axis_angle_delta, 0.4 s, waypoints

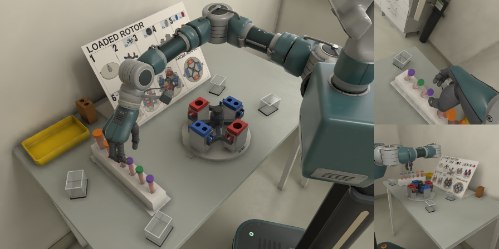R 551 67 937, -2 -1 -100, 29 96 -1, 36, tips 15 21 124, 24 72 126, 6 72 126, -10 40 66, -21 39 59. Base. Camera 263 551 1583, 17 -69 -71, -97 -22 -1

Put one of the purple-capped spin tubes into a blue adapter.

position: 0.3 0.2 -0.3; rotation: 0.36 -0.90 -0.24 0.5; thumb: 0.0 0.0 0.0; index: 0.0 0.0 0.0; middle: 0.0 0.0 0.0; ring: 0.0 0.0 0.0; little: 0.0 0.0 0.0
base: 0.0 0.0 0.0
